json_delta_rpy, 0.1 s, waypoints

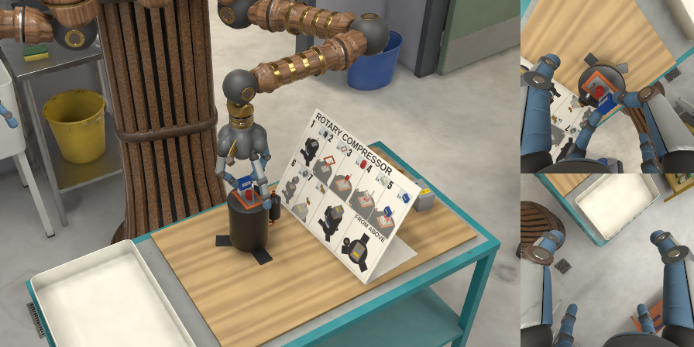R 532 -514 444, 25 13 -96, 37 -93 -3, 195, tips 0 -110 179, 109 0 179, 0 109 179, -109 0 179. L 597 124 232, 1 1 -100, 26 -96 -1, 34, tips 0 26 177, 116 0 177, 0 -27 178, -116 0 177. Base. Camera 1860 -166 1359, -73 19 -65, 26 97 -1

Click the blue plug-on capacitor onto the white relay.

{"right": {"position": {"x": 0.2, "y": 0.2, "z": -0.2}, "rotation": {"roll": 0.0, "pitch": -0.1, "yaw": 0.0}}, "left": {"position": {"x": 0.0, "y": 2.5, "z": 5.8}, "rotation": {"roll": -0.4, "pitch": 0.5, "yaw": 0.0}, "thumb": {"thumb_x": 0.0, "thumb_y": 0.4, "thumb_z": -1.0}, "index": {"index_x": 0.1, "index_y": 0.0, "index_z": -0.1}, "middle": {"middle_x": 0.0, "middle_y": 0.0, "middle_z": -1.2}, "ring": {"ring_x": 0.1, "ring_y": 0.0, "ring_z": 0.1}}, "base": {"forward": 0.3, "left": -0.4, "turn_left": 0.0}}
